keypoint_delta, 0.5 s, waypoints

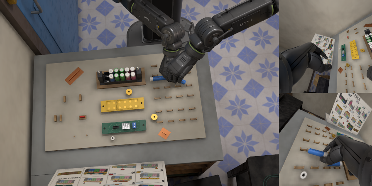R 67 1307 509, 18 98 -7, -36 0 -93, 7, tips 12 26 105, 13 53 106, 5 37 60, -8 34 53, -18 33 48. L 54 1082 422, -10 97 -20, 79 20 58, 11, tips 12 -23 105, 13 -56 106, 5 -37 62, -8 -34 55, -18 -33 50. Base. Camera 1364, -5 95 32, 100 6 0

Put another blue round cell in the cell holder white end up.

R504466506481502482487499494t502511497i502489497m500500495r500500496l501501496 L500500500503501503496499497t500500500i500500500m500500500r500500500l500500500 B500500500
